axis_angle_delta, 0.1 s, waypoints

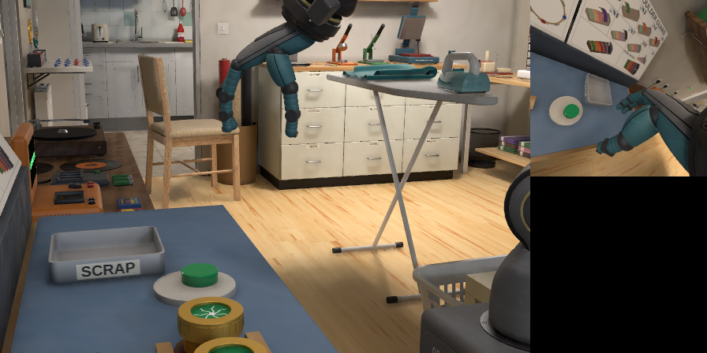R 398 -95 197, -1 -2 -100, 75 -66 0, 64, tips 13 3 105, 18 78 106, 3 80 105. Camera 585 606 306, -26 -94 -23, -96 26 1

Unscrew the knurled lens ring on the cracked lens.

position: 5.5 10.7 -4.1; rotation: 0.03 -0.03 -1.00 30.9; gripper: 6.9; thumb: 0.0 -0.4 -0.1; index: 0.0 0.2 0.0; middle: 0.0 0.1 0.0
